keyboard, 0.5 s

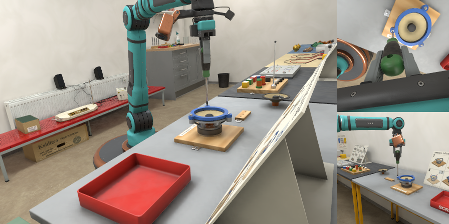R 118 89 857, 1 100 0, 9 0 -100, 32. Camera 346, -2 30 95, 100 8 0

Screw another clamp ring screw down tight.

> d1 r5 k1 q47 x9
